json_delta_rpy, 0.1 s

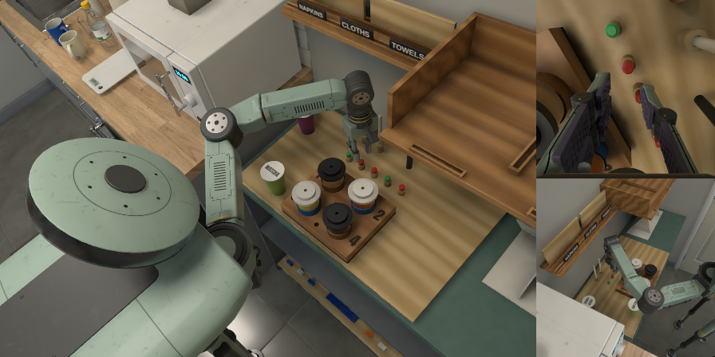R 741 69 112, -1 0 -100, 93 -37 -1, 30. Base. Camera 153 -484 1128, 27 55 -79, 72 -66 -21

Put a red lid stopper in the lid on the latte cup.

{"arm": {"position": {"x": 1.4, "y": 1.4, "z": -5.8}, "rotation": {"roll": 0.0, "pitch": 0.0, "yaw": 0.2}}}
